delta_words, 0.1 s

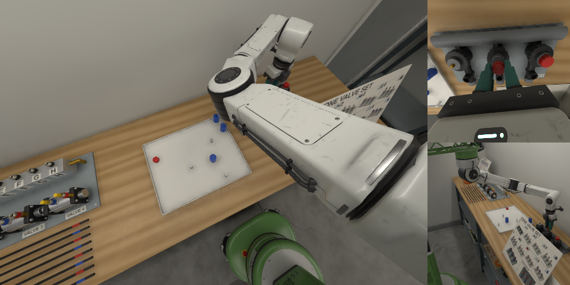R 253 510 474, 0 100 0, 85 0 52, 27. Base. Head -28 68. Camera 629, 0 93 37, 100 0 0

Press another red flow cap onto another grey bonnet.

R left 1 tipaway 0 close 26 B500500500 E500499
